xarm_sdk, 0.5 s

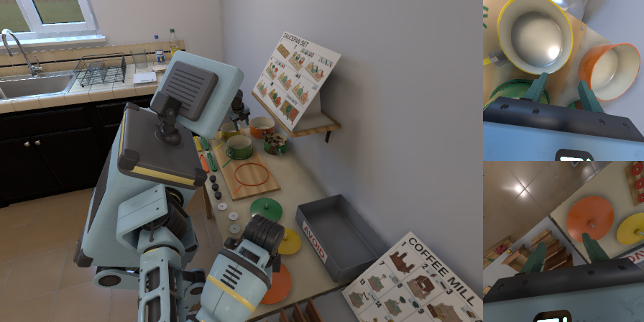R 299 -427 927, 0 0 -100, 41 91 -1, 70. L 546 484 872, 21 20 -96, 96 13 24, 60. Base. Camera 152 -728 1602, 24 75 -62, 95 -31 -1
right.set_servo_cartesian([299.3, -427.2, 927.4, -179.7, -0.2, 155.8])
right.set_gripper_position(541)
left.set_servo_cartesian([545.8, 483.9, 871.5, 165.8, -9.4, 100.4])
left.set_gripper_position(462)
base.move(0.0, 0.0, 0.0)

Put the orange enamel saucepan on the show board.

right.set_servo_cartesian([299.1, -427.0, 927.4, -179.7, -0.2, 155.8])
left.set_servo_cartesian([622.0, 469.9, 848.9, 148.3, -0.8, 129.0])
base.move(0.1, 0.1, 0.0)
